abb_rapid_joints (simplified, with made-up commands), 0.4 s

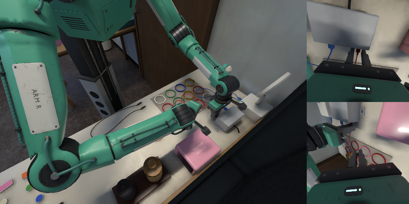R joints 20 40 -56 102 61 -40 57, 486 -87 915, 24 66 -71, -23 -67 -71, 7. L joints 35 2 -55 61 28 -80 8, 590 -9 838, 4 -2 -100, -59 -80 0, 22. Torso joints 872. Base. Camera 456 -505 1479, -25 58 -78, 94 34 -5
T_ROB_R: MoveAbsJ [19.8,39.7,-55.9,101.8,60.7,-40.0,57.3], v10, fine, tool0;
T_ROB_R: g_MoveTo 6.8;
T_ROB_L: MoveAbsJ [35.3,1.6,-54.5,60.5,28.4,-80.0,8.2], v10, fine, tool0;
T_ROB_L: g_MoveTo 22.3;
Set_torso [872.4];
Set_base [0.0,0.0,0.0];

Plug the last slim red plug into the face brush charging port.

T_ROB_R: MoveAbsJ [19.8,39.7,-55.9,101.8,60.6,-40.0,57.4], v10, fine, tool0;
T_ROB_R: g_MoveTo 0.0;
T_ROB_L: MoveAbsJ [32.1,5.8,-51.6,73.0,31.5,-86.3,11.0], v150, fine, tool0;
Set_base [0.1,0.0,0.0];
